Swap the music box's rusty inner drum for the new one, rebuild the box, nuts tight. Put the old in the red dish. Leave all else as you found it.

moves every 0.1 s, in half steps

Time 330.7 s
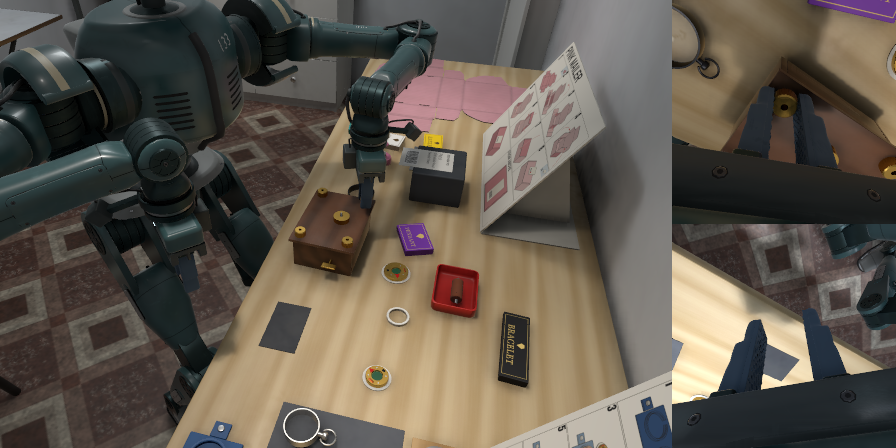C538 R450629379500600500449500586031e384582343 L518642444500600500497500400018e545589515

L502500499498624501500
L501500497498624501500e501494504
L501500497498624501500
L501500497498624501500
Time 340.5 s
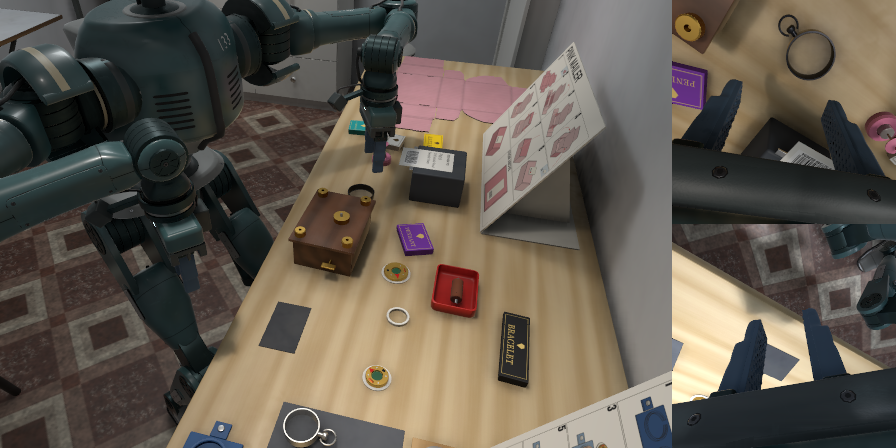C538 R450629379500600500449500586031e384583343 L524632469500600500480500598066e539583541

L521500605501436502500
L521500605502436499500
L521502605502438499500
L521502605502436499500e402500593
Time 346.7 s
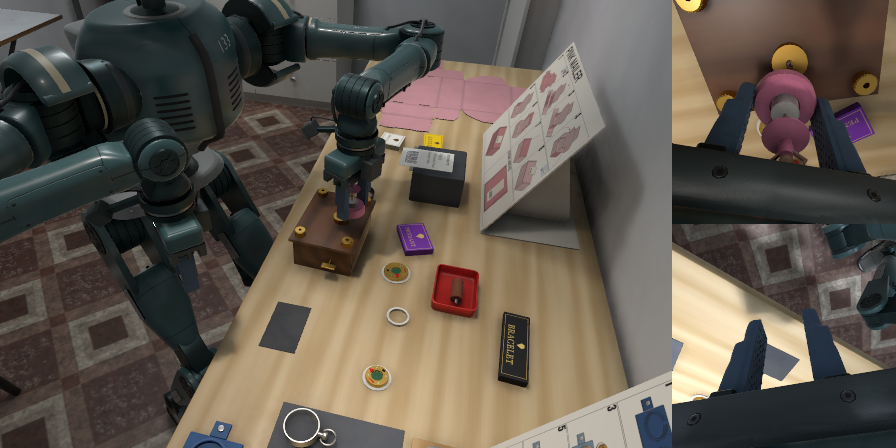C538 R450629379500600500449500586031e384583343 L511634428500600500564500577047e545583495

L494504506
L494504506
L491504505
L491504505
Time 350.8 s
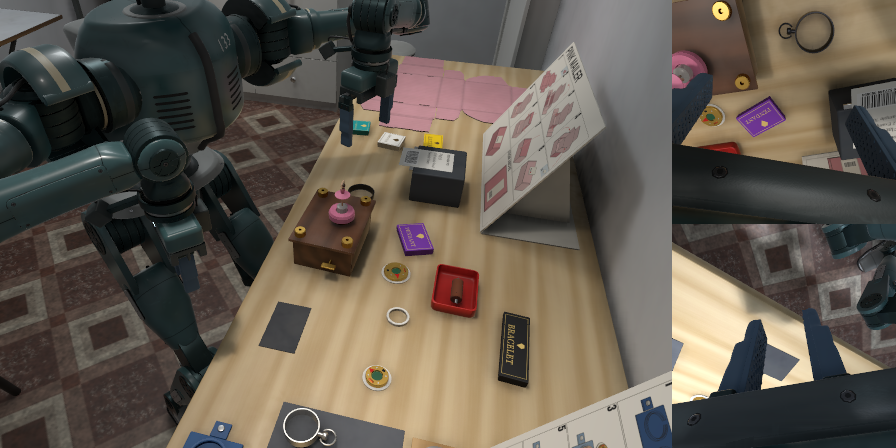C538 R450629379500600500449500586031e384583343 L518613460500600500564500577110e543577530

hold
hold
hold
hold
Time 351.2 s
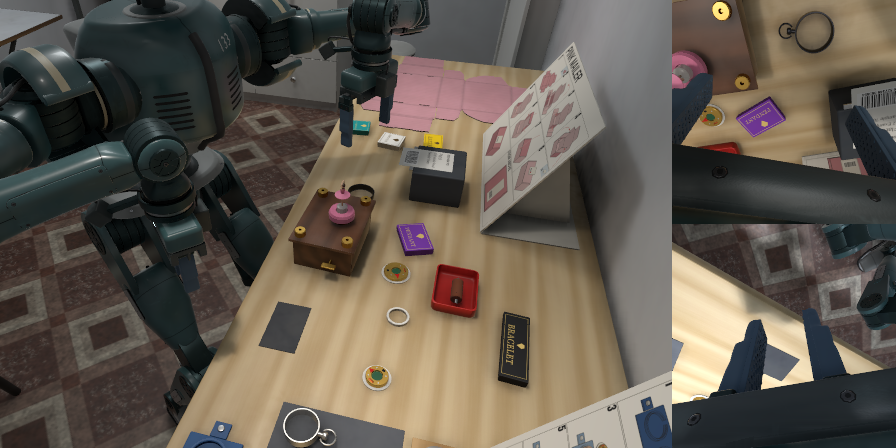C538 R450629379500600500449500586031e384583343 L518613460500600500564500577110e543577529

hold
hold
hold
hold
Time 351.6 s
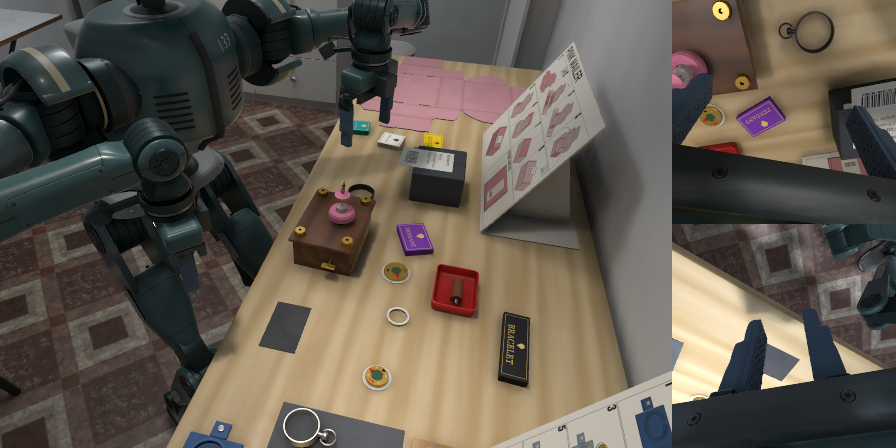C538 R450629379500600500449500586031e384583343 L518613460500600500564500577110e543577529

done
